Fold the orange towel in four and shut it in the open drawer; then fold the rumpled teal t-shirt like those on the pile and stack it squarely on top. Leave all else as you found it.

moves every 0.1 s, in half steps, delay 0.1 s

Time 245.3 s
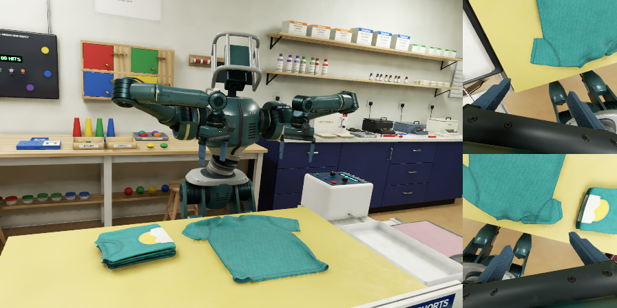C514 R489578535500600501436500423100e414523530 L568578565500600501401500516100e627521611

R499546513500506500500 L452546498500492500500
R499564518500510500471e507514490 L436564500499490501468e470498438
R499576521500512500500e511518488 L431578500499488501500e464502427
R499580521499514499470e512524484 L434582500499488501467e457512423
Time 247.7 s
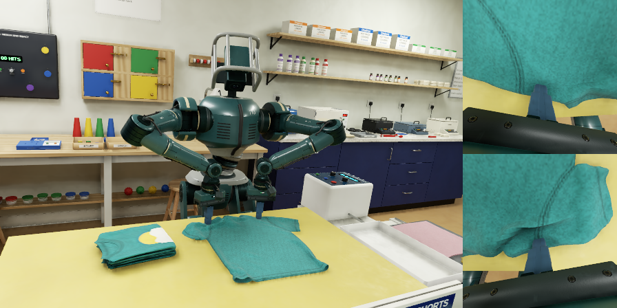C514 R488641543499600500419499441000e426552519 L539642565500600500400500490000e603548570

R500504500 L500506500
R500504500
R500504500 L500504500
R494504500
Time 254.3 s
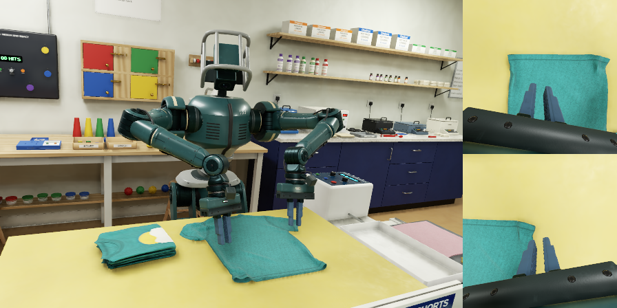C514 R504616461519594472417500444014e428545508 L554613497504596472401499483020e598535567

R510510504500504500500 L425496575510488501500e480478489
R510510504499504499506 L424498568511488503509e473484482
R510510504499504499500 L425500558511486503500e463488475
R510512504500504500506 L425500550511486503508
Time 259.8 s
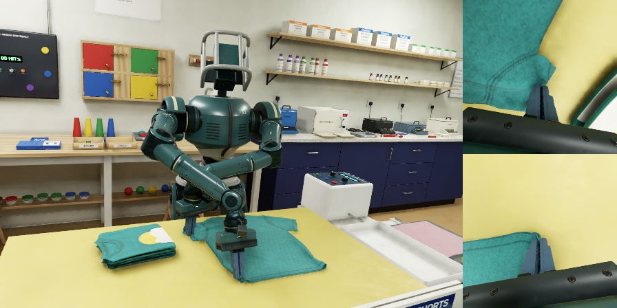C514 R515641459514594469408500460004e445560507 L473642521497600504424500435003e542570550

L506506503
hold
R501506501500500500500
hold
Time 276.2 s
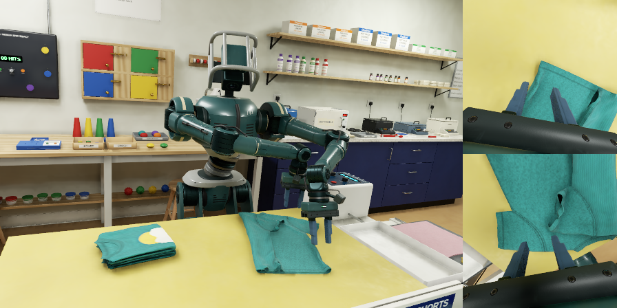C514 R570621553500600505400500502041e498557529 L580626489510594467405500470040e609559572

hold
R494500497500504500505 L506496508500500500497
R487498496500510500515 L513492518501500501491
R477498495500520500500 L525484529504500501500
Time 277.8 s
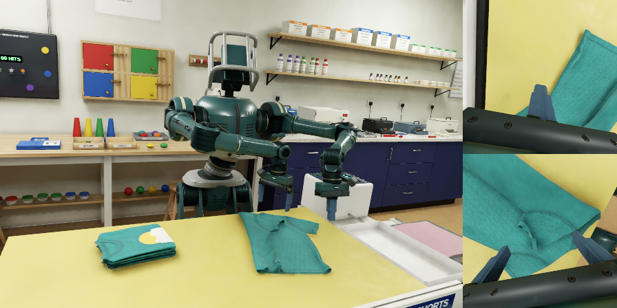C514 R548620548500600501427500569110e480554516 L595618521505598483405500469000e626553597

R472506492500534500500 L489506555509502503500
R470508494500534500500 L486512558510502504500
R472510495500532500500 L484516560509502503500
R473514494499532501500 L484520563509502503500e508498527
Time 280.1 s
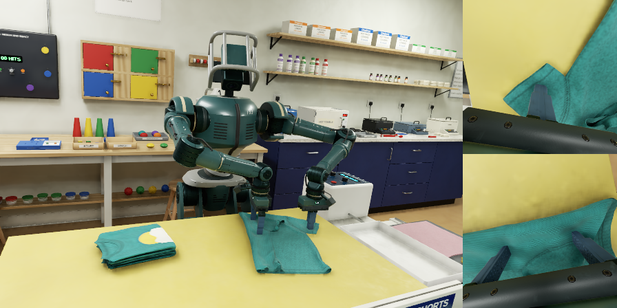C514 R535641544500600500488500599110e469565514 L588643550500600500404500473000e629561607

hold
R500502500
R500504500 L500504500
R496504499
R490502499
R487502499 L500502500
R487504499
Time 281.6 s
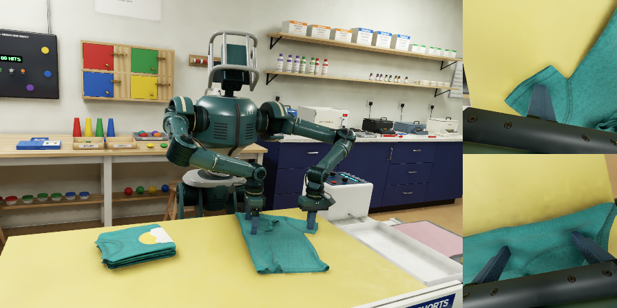C514 R529641544501600500488500599110e463565512 L588643550500600500404500473000e629561607

hold
hold
R496504499
R490502499 L500502500
R486502497
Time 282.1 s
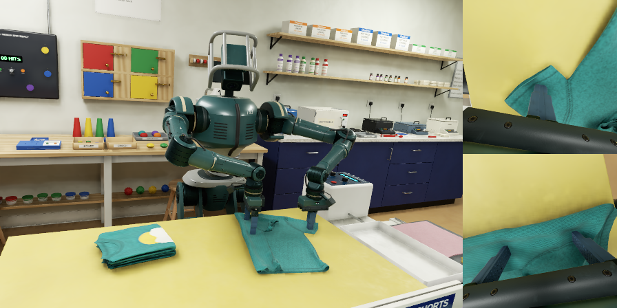C514 R528641543501600500488500599110e463565512 L588643550500600500404500473000e629561607

R486504497
R486504497
R486502497
R486502497
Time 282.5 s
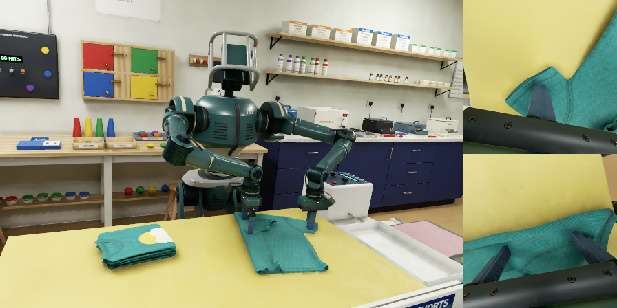C514 R526641543501600500488500599110e460564512 L587643550500600500404500473000e629561607

R484504499
R484502499
R486502497 L503504500
R486504497
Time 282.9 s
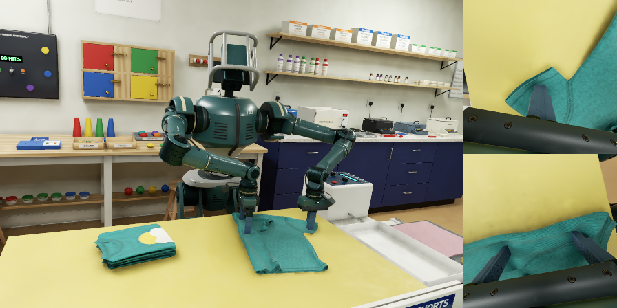C514 R523641543501600500488500599110e459564511 L587643550500600500404500473000e629561607

R486502497 L501502501
R486502497
R486504497
R489502497
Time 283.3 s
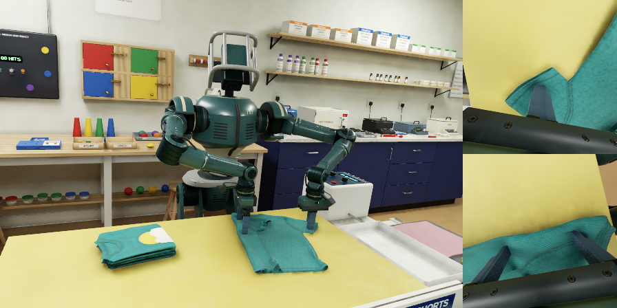C514 R521641543501600500488500599110e456564511 L587643550500600500404500473000e629561607

hold
hold
hold
R494502497 L497504503500498500500
R486502495501496501500 L489504506500494500500
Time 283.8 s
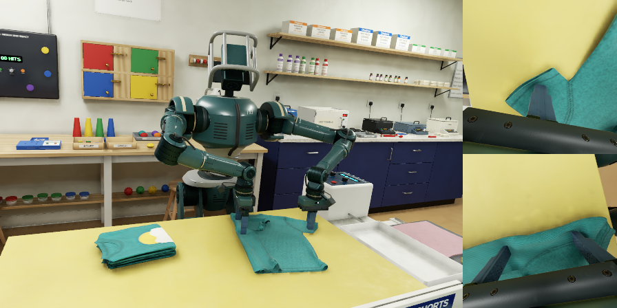C514 R520641542501600500488500599110e455564511 L587643550500600499404500473000e629561607

R480504492501494501500 L483502509500494500500
R481502491500494500500 L480502509500494500500
R481502491500494500500 L480504509500492500500
R480504492501492501500 L480502509500492500500
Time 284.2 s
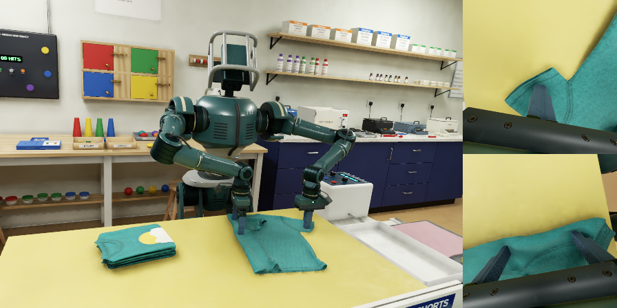C514 R517641541501600500484500599110e452563510 L584643552500600499405500468000e629562607

R480502492501492501500 L480502509501494501500
R481502491500494503500 L479504508501494501500
R481504491499494501500 L479502508500494500500
R481502491500494500500 L479502508500492500500
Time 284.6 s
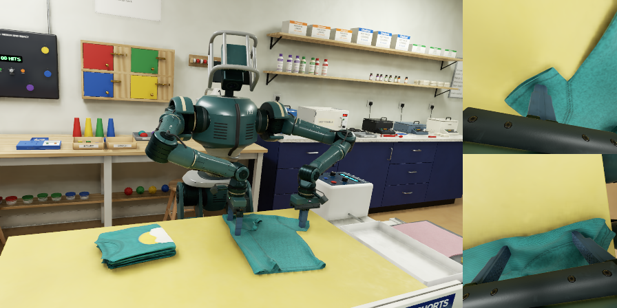C514 R513641539500600500478500597110e447562510 L579642553500600499407500463000e628563605

R481502491501494501500 L480502506501492499500
R483502489501494501500 L480502506501494499500
R483502489500492500500 L479504508500494500500
R483504489500492500500 L479502508500492500500
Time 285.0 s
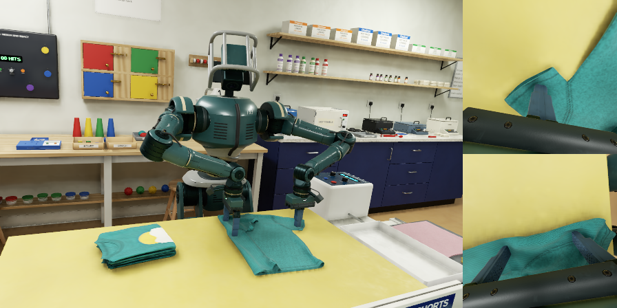C514 R509641537501600500472500596110e443561510 L575643555501600500409500458000e627564603

R483502489501494501500 L479502505501492501500
R483502489501494501500 L479502505501494501500
R486504492 L483502503500496500500
R491502495499498501500
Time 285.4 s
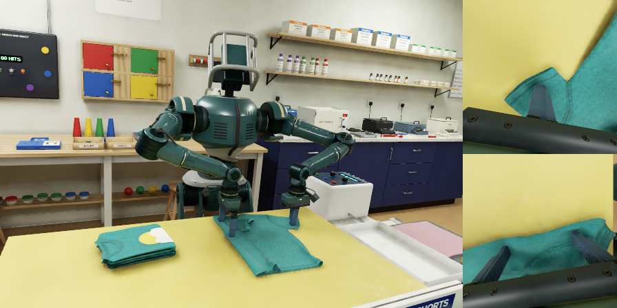C514 R506641535501600501468500595110e439560510 L571642556500600500411500454000e626565601

L499502501
hold
hold
R500488500501500501500 L500488500
R500472500501500501494 L500472500500498500510
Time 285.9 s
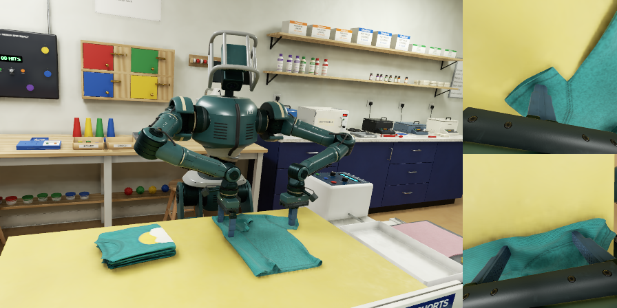C514 R506641535500600500468500595110e439559510 L570642556500600500411500454000e626565601

R501454499500494500500 L501452499497500500507
R503444500500486500489 L503438494497502500510
R511444505500476500500 L507434484496504499500
R517448508500470500492 L514438474493506496513
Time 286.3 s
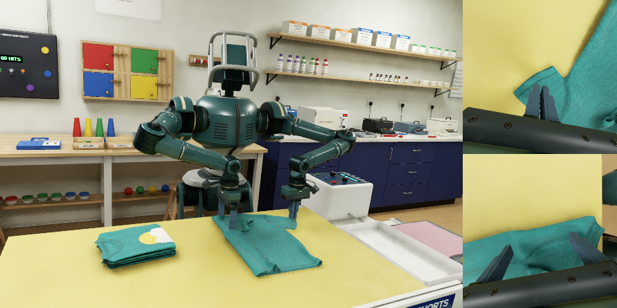C514 R506631535500600500461500592099e439553510 L571631555500600498411500454011e628559603

R526454514500468500500 L518442464493506496500
R530458518500466500492 L520444453491506497508
R534464519501466501500 L521450446491506497500
R539468518500468500492 L524456443493506496508
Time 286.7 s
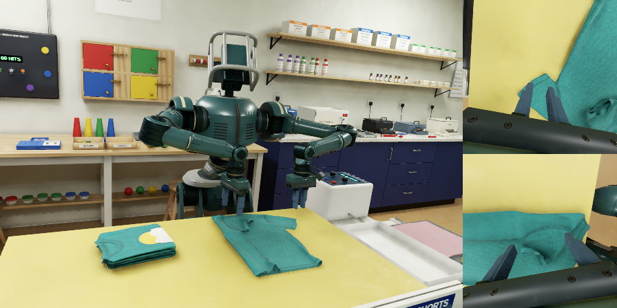C514 R512621538500600500439500579083e446548509 L575618546503600492409499458027e628554602

R540472519500468500500 L526464441493506496500
R540472519501468499493 L524472440491506495505
R539476518501468499500 L521482440490506496500
R537478513500468500494e540482505 L520490442490506496500e491490480
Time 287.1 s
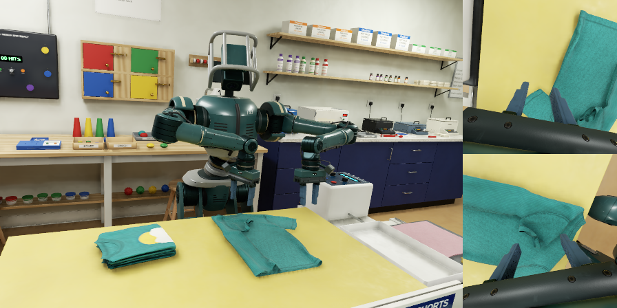C514 R521614542500600501422499562068e455546510 L580611533506599486407500463040e626552597

R536480512500466500500 L517498442490504496500
R536480512500468500495 L511502439491502497500
R537482513500468500500 L503506436491502497500
R537482513500466500494 L498508432490504496500
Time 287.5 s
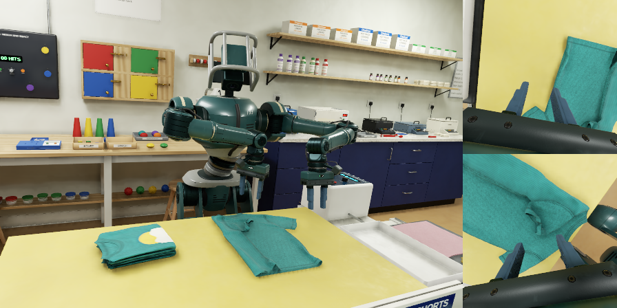C514 R528610545499600501409499541057e464543511 L583611520507598479406500465040e623552591

R537484513501468499500 L494512431490504496500
R537486513501468499495 L491516428490504496500
R536490512500468500500 L490522427490502496500
R534492513500472500500 L489524431491502497500
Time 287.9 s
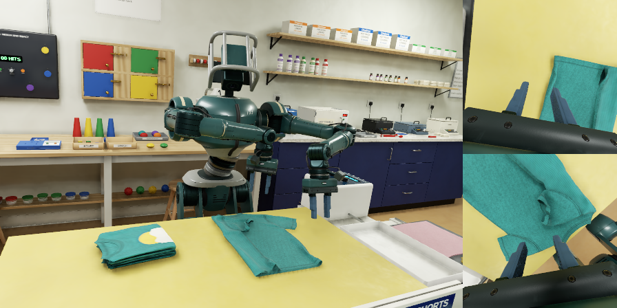C514 R536607548500600501402499520046e470542513 L582613507509596473405500468040e619553584

R526494511500480500500 L490522449493502499500
R516498507500486500500 L495514468493502499500
R509500503 L498508484
hold
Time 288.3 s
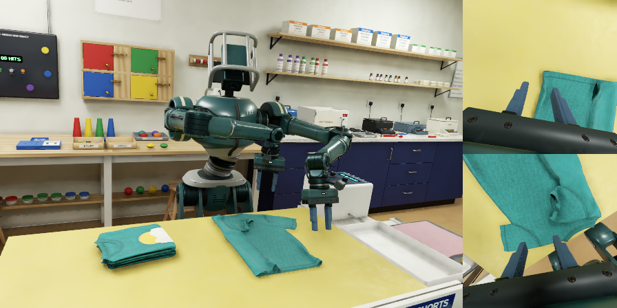C514 R541606550499600501400499503046e476542515 L580618495510594467405500469040e613556576

L500500500
hold
R500500500500500500497 L500500500
R511504503 L500504500
R526510505501500499500 L500508497
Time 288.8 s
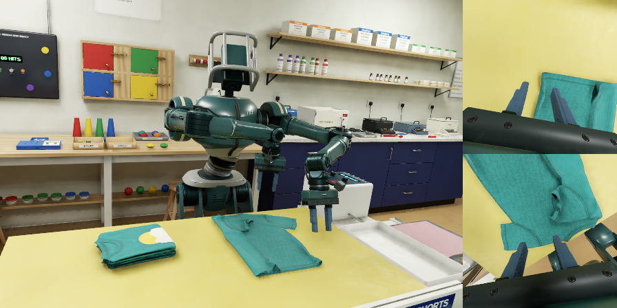C514 R542606550499600501400499503043e477542515 L580618494510594467405500469040e613556577

R548520510501502499500 L498516496
R565528513501504499496 L498522496500500500497
R572536514501504499500 L500526494
R571544515503504497500 L498526493
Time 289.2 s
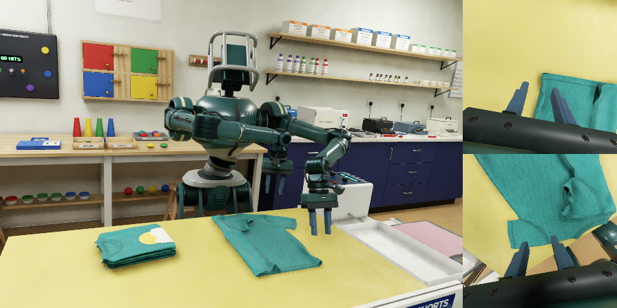C514 R551609552500600502400500504039e484545519 L580621494510594467405500469038e612558576

R567550514504506498500 L497526492
R561552514504506498500 L498526493
R555556514504504498500 L500526494
R550558512504504498497 L498526493
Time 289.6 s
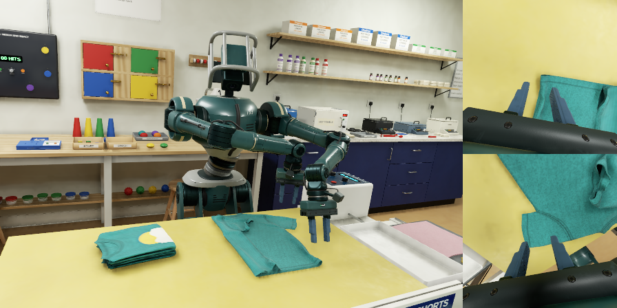C514 R567621556500600505400500508039e499555529 L580628492510594467405500469037e610561574

R536548509 L497520494501500499500
R520532505501502499500 L500510497
R509514503 L500504500
R503504500
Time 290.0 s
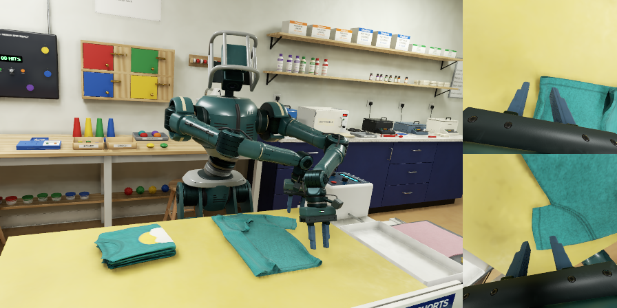C514 R574630558501600507401500510036e503560533 L580631491511594468405501469037e609563573

hold
hold
R504514496503502500500 L496510496
R508528491504504498500 L491522492499500501500
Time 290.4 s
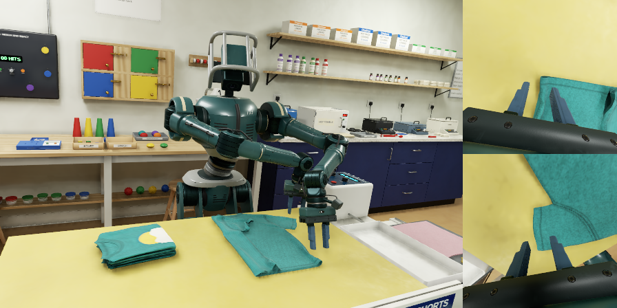C514 R574631558501600507401500510036e503560533 L580632491511594468405500469037e609563573

R507532493504504498500 L494530492
R504532496503502500500 L497530494
R503534497503502500500 L500530497
R501532499 L499530499
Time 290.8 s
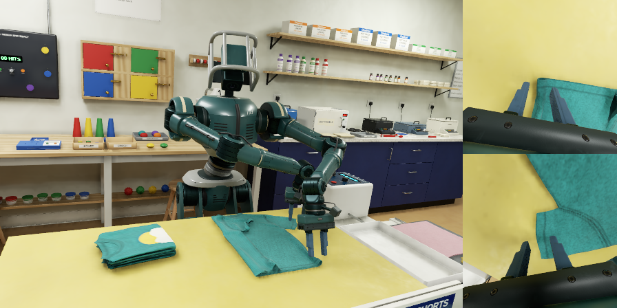C514 R576639556502599510401500513036e503566535 L578639489510594467405500469037e606567572

R500520500 L500520500
L500506500
R500500500
hold
hold
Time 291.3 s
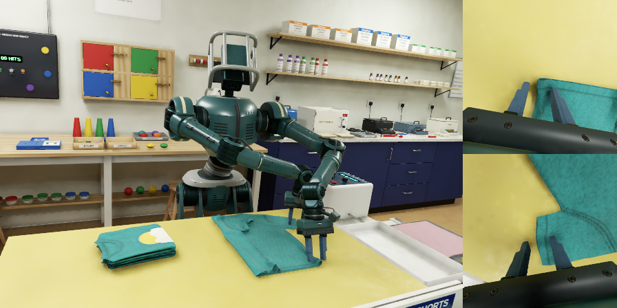C514 R576641556502599510401500513036e503567536 L578641489510594467405500469037e606568572

R500502500 L500502500
L501504499
R500504500 L500506497
L500506497
R500504500 L501506499
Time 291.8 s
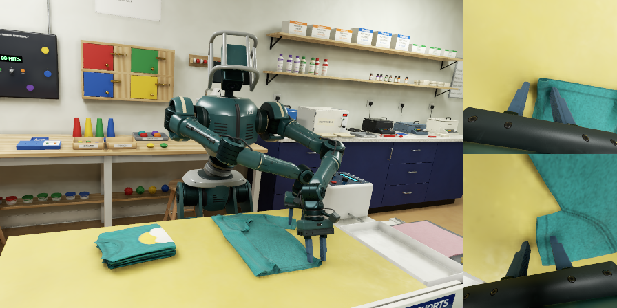C514 R576642556502599510401500513036e503567536 L578642489510594467405500469037e605568571

R500504500500500500493 L501506499500500500493
R497504500 L499506499
R496504502500500500487 L496506499500500500487
R494504500 L497506500
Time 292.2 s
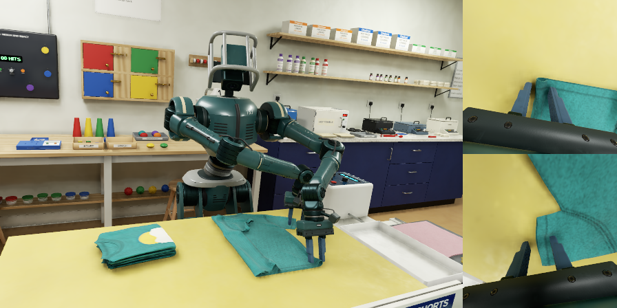C514 R575642556502599510401500513036e503567536 L578642488510594466405499469024e605568571

R494504500500500500481 L497506500501500499490
R494504500 L496506499503500500490
R494504500501500499490 L496506499503500500496
R494506500 L496506499
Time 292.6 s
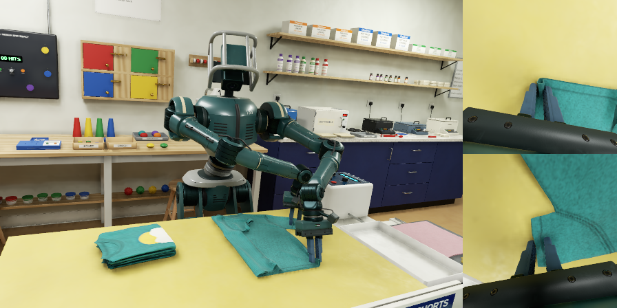C514 R574642556502599510401500513010e502567534 L577642488510594467405499469011e604568570

R496504499500500500497 L496508499500500500496
R494504500 L494506497
R494506500 L496506499501500499495
R494506500 L494508497
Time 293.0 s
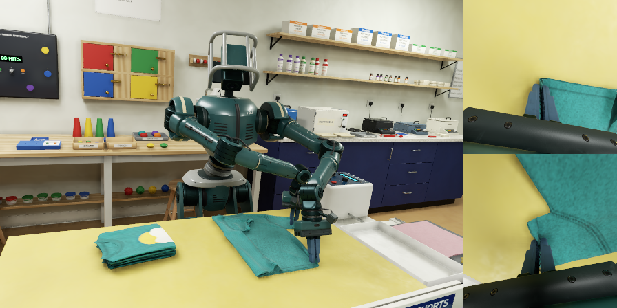C514 R573642556502599510401500513004e501567534 L576642488510594467405499469002e603569570

R493504499 L496508499
R494504500
hold
hold
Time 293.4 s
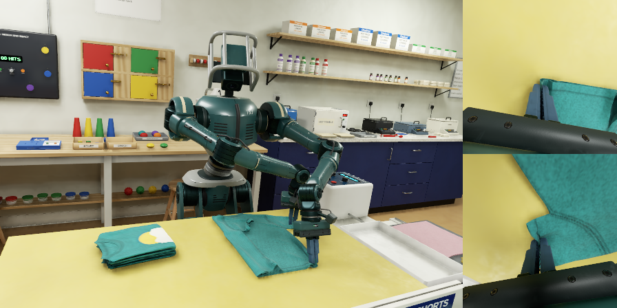C514 R572642556502599510401500513004e501567533 L575642487510594467405500469002e603569569

R497496500501498499500 L497504500501500499500
R497486500503498497500 L496498502
R494470497504500493495 L494490500503500494500
R490456496504500490500 L494482500503500491500
R481450493504500490500 L493480499503500491500
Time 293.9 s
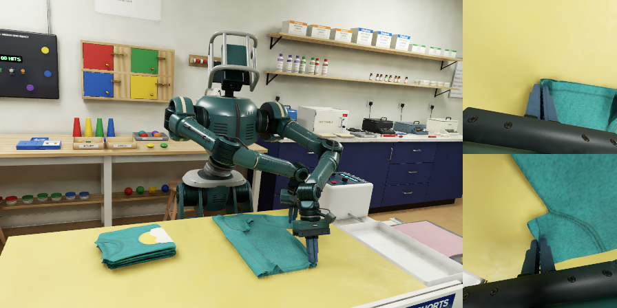C514 R571637556506599512401504513003e497564528 L575641488513594468405503469002e602567568

R477450492505500489500 L491480497504500493500
R471454489505500489500 L490482496504500493500
R467458488505500489500 L490482496503500491500
R463462487504500490500 L490484496503500491500
